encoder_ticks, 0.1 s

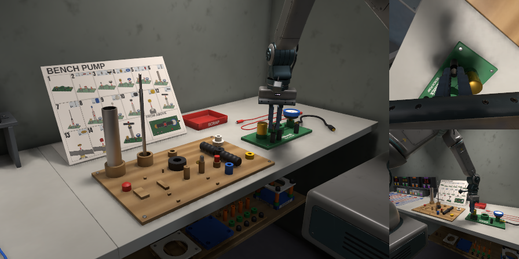R joints 7 43 -14 104 17 34 15, 545 -155 63, 1 -1 -100, 72 69 0, 11. Torso joints 541. Base. Camera -61 591 386, 77 -54 -34, -58 -81 0
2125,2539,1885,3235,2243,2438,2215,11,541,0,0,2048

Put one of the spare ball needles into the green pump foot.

2130,2554,1891,3235,2247,2422,2211,8,541,0,0,2048
